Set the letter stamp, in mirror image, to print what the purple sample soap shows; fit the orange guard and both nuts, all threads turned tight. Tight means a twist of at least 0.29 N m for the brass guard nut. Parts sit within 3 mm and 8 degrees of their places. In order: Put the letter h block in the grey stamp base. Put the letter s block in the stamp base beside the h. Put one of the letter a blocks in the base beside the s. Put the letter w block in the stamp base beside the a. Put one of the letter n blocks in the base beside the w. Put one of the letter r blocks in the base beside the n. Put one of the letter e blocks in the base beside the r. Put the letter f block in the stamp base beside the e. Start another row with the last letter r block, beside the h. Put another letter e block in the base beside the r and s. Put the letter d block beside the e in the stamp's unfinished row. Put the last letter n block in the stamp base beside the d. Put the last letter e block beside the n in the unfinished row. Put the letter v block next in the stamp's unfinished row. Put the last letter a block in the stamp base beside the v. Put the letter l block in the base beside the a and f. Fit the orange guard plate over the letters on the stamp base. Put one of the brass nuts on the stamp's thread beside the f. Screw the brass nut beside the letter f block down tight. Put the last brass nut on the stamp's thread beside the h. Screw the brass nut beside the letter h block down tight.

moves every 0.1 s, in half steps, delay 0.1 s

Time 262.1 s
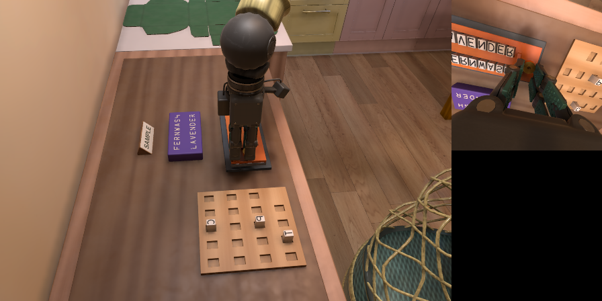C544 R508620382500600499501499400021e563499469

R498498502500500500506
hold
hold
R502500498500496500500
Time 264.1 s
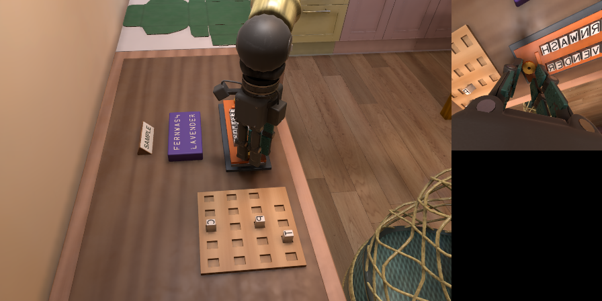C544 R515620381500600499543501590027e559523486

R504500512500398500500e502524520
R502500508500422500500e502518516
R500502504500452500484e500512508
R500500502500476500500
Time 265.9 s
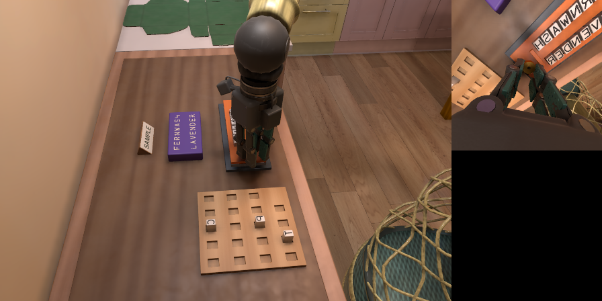C544 R513620379500600499592500540022e559517481

R486498500502608502500e502468474
R486498502502612502500e504466476
R486498506500614500500e506462476
R488498508500612500500e508460474
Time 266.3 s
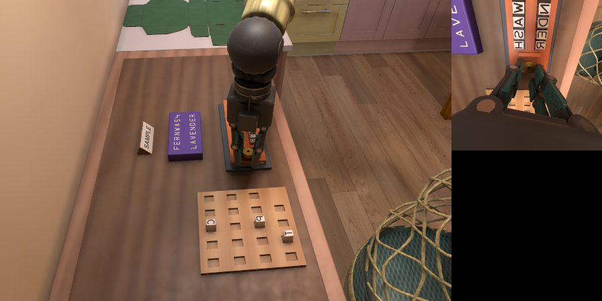C544 R510620379500600499592500460021e559511476

R488498510502612500500e510458474
R492498512502612500500e512456472
R494498514502608500500e512458474
R496498512502580500500e510466478
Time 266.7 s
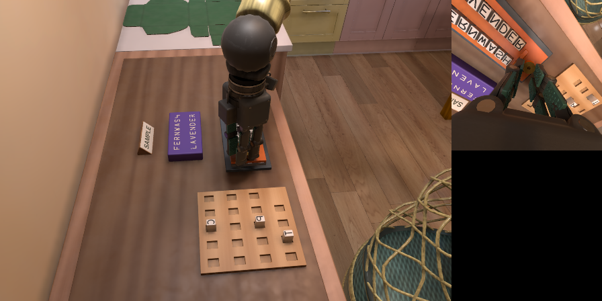C544 R508620381500600499532499405021e562502471

R498498508502550500500e506478484
R498498504502524500500
R498498502502506500510
R498498502502500500506
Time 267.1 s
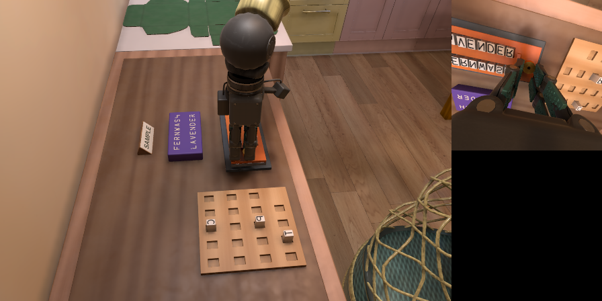C544 R508620382500600499499499400021e562500469

hold
hold
R502500498500496500500
R502500498500484500500
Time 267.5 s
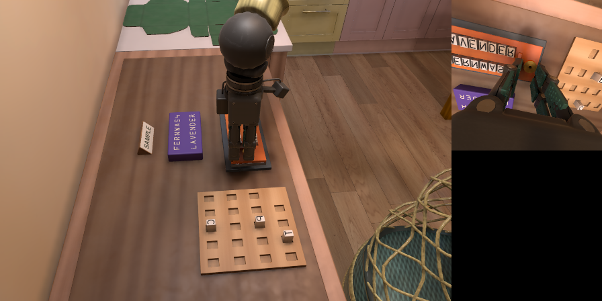C544 R508620382500600500499500400028e563499469

R502500496500466500500
R502500492500434500500e492528518
R504500488500404500500e488540526
R506500488500390500500e488542526
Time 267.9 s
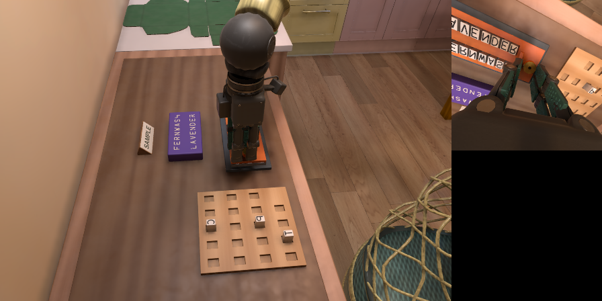C544 R508620381500600500527500404028e562502471

R508500488500388500500e490538524
R512500490500388500500e492536522
R512500494500390500500e494536524
R512500496500392500500e496532524
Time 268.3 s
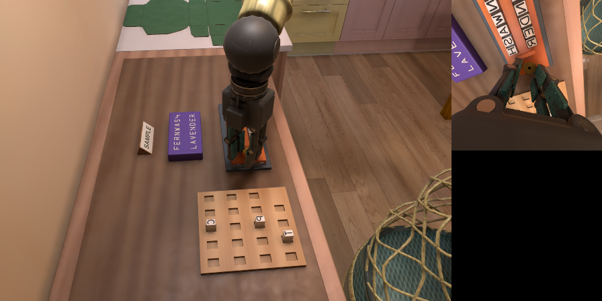C544 R510620379500600500593500464028e559513477

R512500498500392500500e498528522
R512500500500392500500e500528526
R512500504500394500500e500530526
R512500506500394500500e500528524
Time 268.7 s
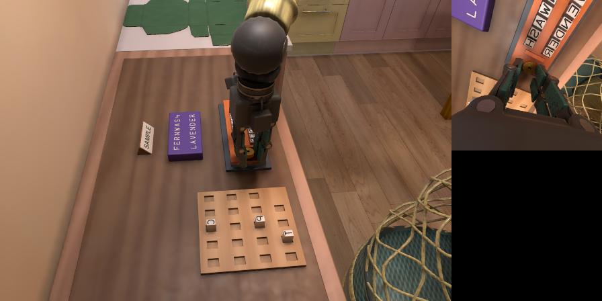C544 R513620379499600500595501532028e559517481

R510500508500394500500e502526524
R508500510500396500500e502524522
R506500510500398500500e502526522
R504500512500398500500e502522518
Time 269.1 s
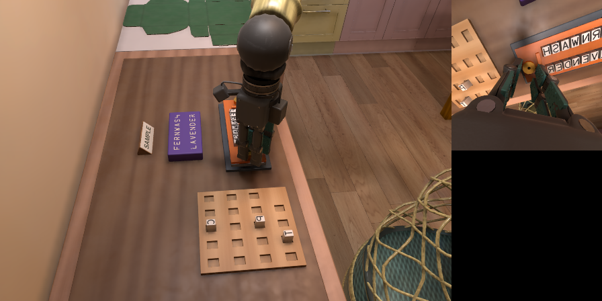C544 R515620381499600499544501590028e559523486

R502500510500420500500e502518514
R500500506500448500484e502512510
R500500502500474500500
hold
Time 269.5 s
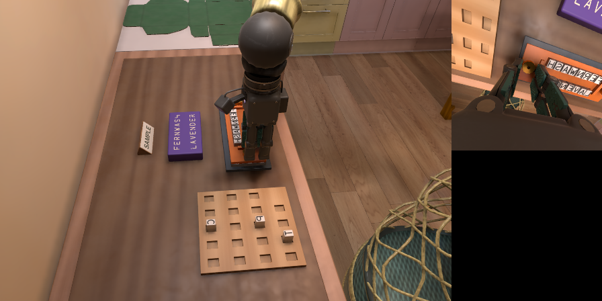C544 R515620383499600499484501599023e559527489

hold
R500500498500514500500
R500500496500532500500
R500500492500562500500e498486488
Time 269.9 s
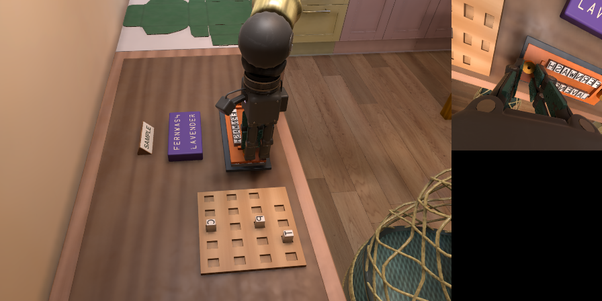C544 R515620383499600499490501599022e559526489

R498500488500590500500e496484482
R496500488500604500500e496480478
R492500488500606500500e496476476
R490500490500606500500e498474476
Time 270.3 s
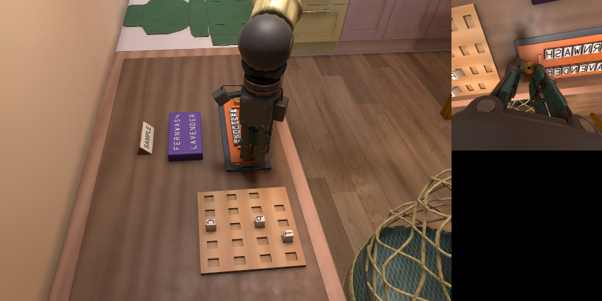C544 R515620381499600499545501589022e559523486

R488500492500604500500e498474476
R488500494500606500500e500472478
R486500496500610500500e502468476
R486500500500610500500e502470476
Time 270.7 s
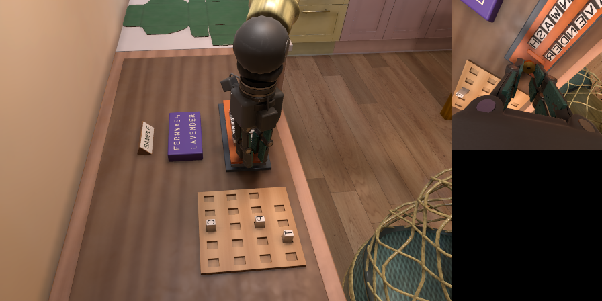C544 R513620379500600499595501532022e558518481

R486500502500610500500e504470478
R486500506500610500500e506466478
R488500508500610500500e506466476
R488500510502610500500e508464476
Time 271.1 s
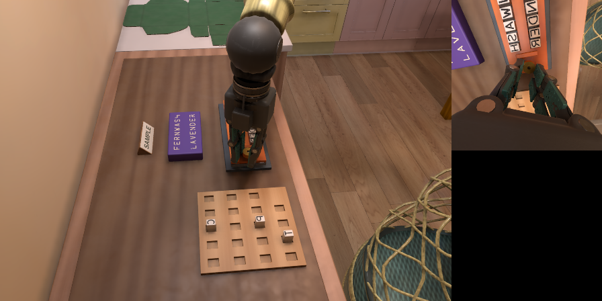C544 R510620379499600499582500443022e560509475

R490500512500610498500e510462476
R494500512500600500500e510462478
R496500512502586500500e510466480
R498500508502558500500
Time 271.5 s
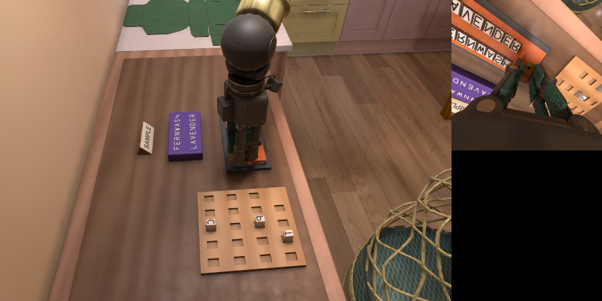C544 R508620381500600499519499402022e562502471

R498500504502528500500
hold
R498498502500500500510
R498498502500498500505
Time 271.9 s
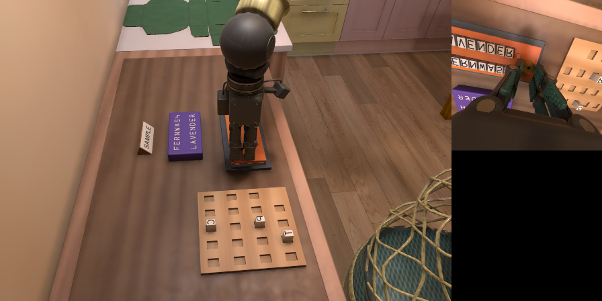C544 R508620382500600499500499400022e562500470

hold
hold
hold
R502500498502488502500
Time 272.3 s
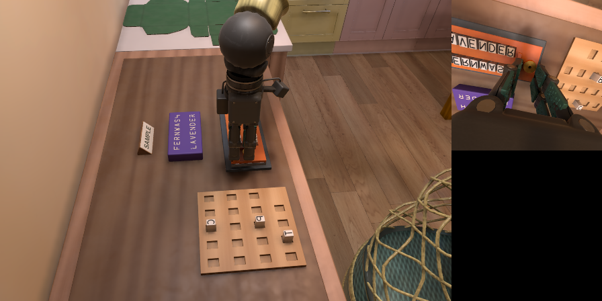C544 R508620382500600499500499400027e563500470

R502500496502472502500
R502500492500440500500e492526516
R502500488500408498500e486542526
R504500488500392500500e486546526
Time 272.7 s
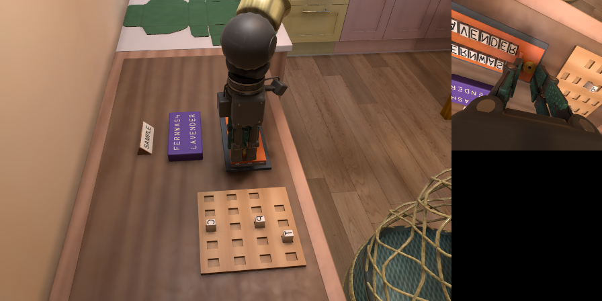C544 R508620381500600499532500405027e561505472

R508500488500388500500e490540524
R512500490500388500500e492536522
R512500494500390500500e494532522
R514502496500392500500e496532522
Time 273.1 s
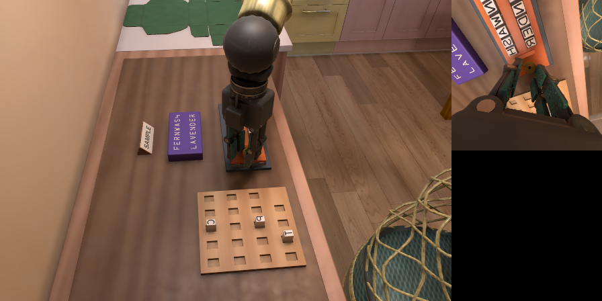C544 R510620379500600500592500460027e559513477

R514500498500392500500e496532522
R512498500500392500500e498530522
R512500504500394500500e500528524
R512502504500394500500e500528522
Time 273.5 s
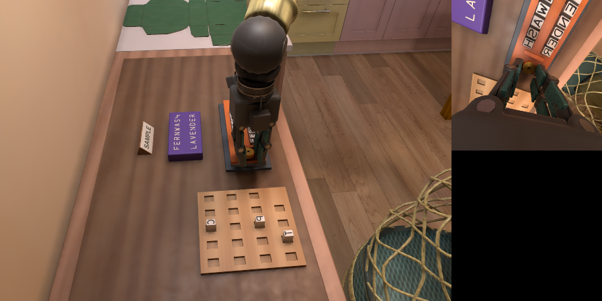C544 R512619379499600500596501529027e559517481

R510500508500394500500e502524524
R508498510500396500500e502524522
R506500510500396500500e502526522
R504500510500398500500e502524520
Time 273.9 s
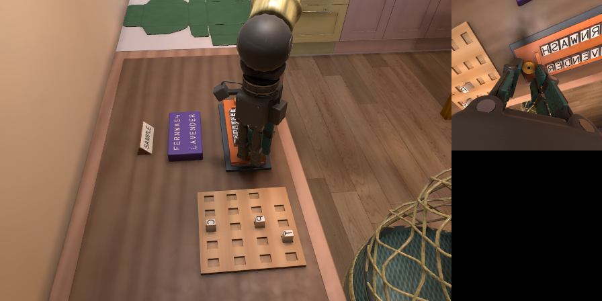C544 R515620381499600499547501588027e559523486

R502502510500416500500e502520516
R500500506500442500484e502514512
R500498502500468500500
hold
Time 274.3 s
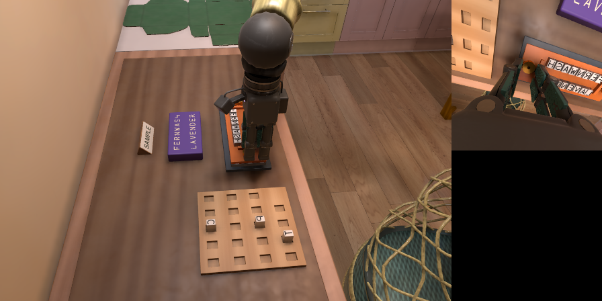C544 R515620383499600499485501599023e559528490

R500500500
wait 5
R500502500
hold
hold
R500502498500508500500
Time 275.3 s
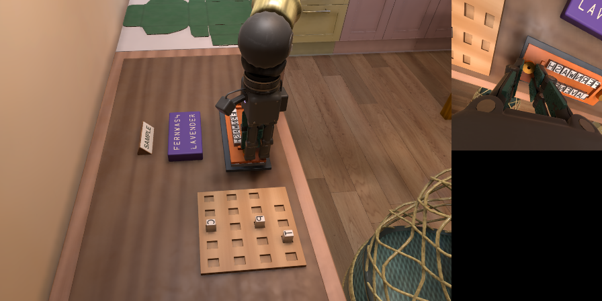C544 R515620383499600499483501599022e559528490

R500502498500518500500
R500502496500534500500e498494492
R500502494500550500500
R500502492500560500500e498490490
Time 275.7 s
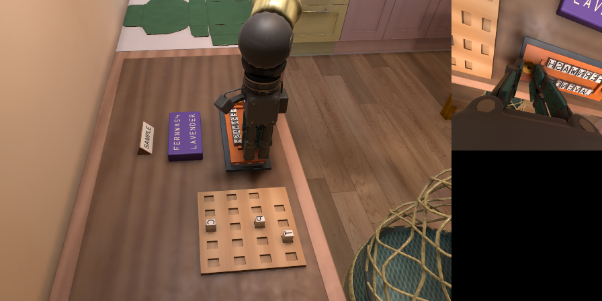C544 R515620382499600499501501600022e559526488

R498502492500562500500e498490490
R498502492500562500500e496488484
R496502492500562500500e498486486
R496502494500562500500e498488486
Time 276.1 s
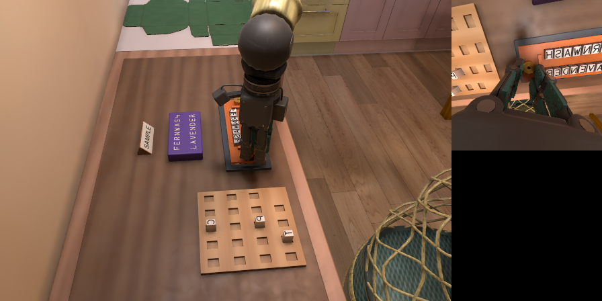C544 R515620381499600499545501589022e559523486

R494502494500562500500
R494502494500562500500e498486486
R494502494500562500500
R492502496500562500500e498486486
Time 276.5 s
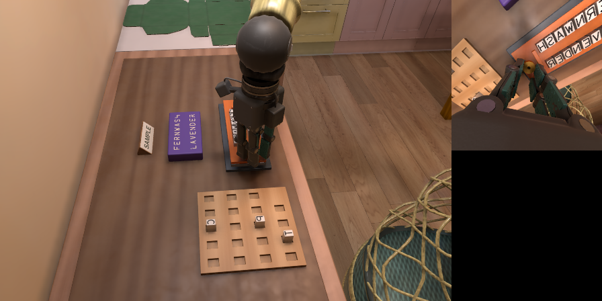C544 R514620379499600499577501564022e558521483

R492502496500562500500e498488486
R492502498500562500500e500488488
R492502498500562500500e500486488
R492502500500562500500e500486488
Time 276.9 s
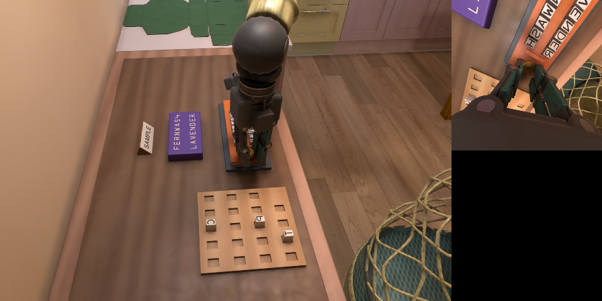C544 R512620379499600500597501523022e558517481

R492502500500562500500
R492502500500562500500
R492502502500562500500e502484488
R492502502500562500500e502488492
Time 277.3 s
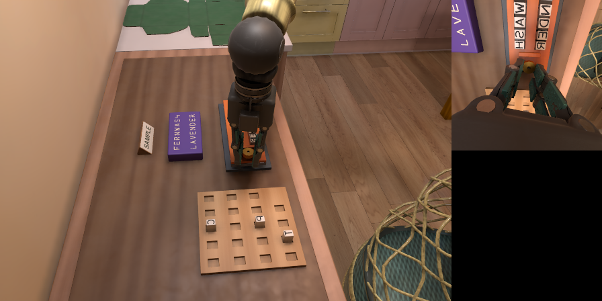C544 R511620379499600500596500471022e559513477

R492502504500560500500e502486490
R492502504500560500500e504482490
R492502506500562500500e506478490
R494502506500562500500e506480490
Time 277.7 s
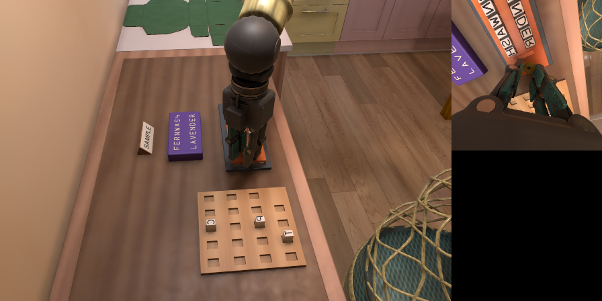C544 R509620380500600500573500432022e560509475

R494502506500560500500
R494502508500560500500
R496502508500560500500e506478490
R496502508500560500500e506482492
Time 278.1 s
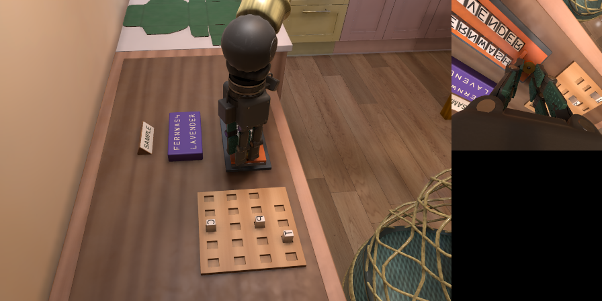C544 R508620381500600500535500406022e561504472

R496502508500554500500e506482490
R498502506500538500500e506486494
R498502504500520500500
R498502502500508502500
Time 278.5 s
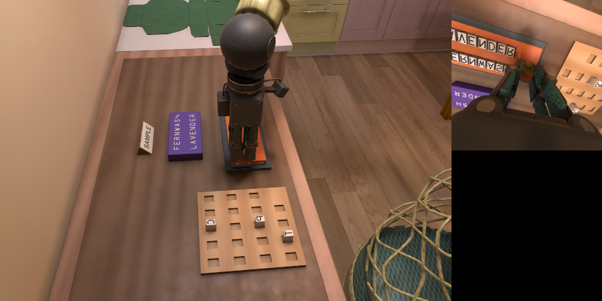C544 R508620382500600499502499400022e562501470

R498502502500502502510
R498502502500500500505
R500500500500496500500
R500500498500484500500
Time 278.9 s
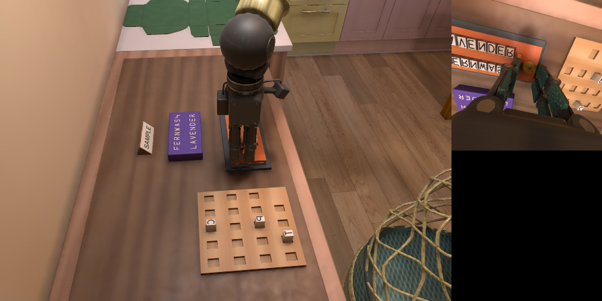C544 R508620382500600499499499400031e562501470

R500498496500466500500
R502500492500434500500e492526518
R504500488500404500500e488538524
R508500488500390500500e488542524
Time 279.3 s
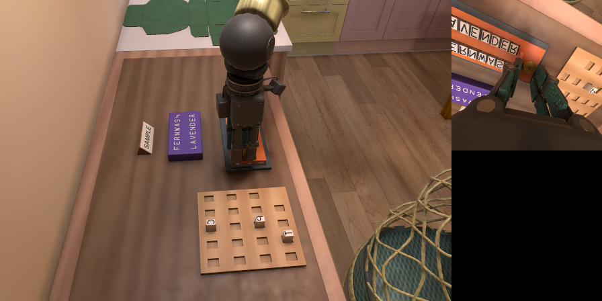C544 R508620381500600500536500407028e561506473

R508500488500388500500e490538522
R512500490500388500500e492536522
R512500494500390500500e494534522
R512500496500392500500e496532522
